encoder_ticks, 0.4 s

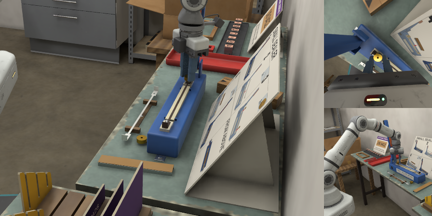R joints 7 45 76 0 59 -34, 700 -76 91, 0 0 -100, 45 -89 0, 25. Torso joints 443. Base. Camera 506 -1198 592, 10 88 -47, 100 -9 4
2125,2556,2915,2050,2723,1665,25,443,0,0,2048

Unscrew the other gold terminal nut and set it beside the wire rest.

2128,2565,2898,2053,2735,1035,20,443,0,0,2048
